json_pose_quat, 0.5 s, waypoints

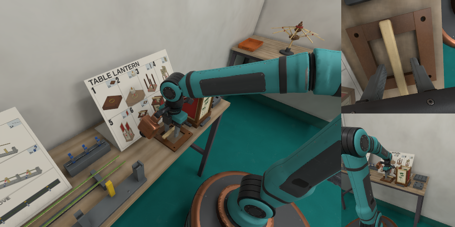R 449 153 814, -1 0 -100, -99 -15 1, 42. Base. Camera 82 524 1372, 54 -53 -66, -66 -75 6
{"arm": {"position": [0.449, 0.153, 0.814], "rotation": [0.003, 0.757, -0.654, -0.003], "gripper": 0.042}, "base": [0.000, 0.000, 0.000]}

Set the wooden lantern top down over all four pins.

{"arm": {"gripper": 0.001}}
